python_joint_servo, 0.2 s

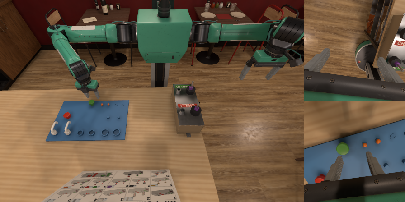R joints 121 84 -122 123 -88 87 43, 433 -431 98, 0 0 -100, 8 100 0, 53. L joints 118 67 -91 104 -72 111 -139, 501 399 318, 0 0 -100, 0 -100 0, 110. Torso joints 604. Base. Camera 987 -64 758, -62 -1 -79, -1 100 -1
right.servo_j([2.106, 1.459, -2.127, 2.149, -1.536, 1.516, 0.757])
right.gripper.move(0.053)
left.servo_j([2.063, 1.164, -1.586, 1.818, -1.261, 1.940, -2.429])
left.gripper.move(0.110)
torso.move(0.604)
base.move(0.000, 0.000, 0.000)

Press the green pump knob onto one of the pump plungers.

right.servo_j([2.079, 1.521, -2.132, 2.124, -1.583, 1.512, 0.681])
left.servo_j([2.062, 1.163, -1.586, 1.818, -1.262, 1.940, -2.429])
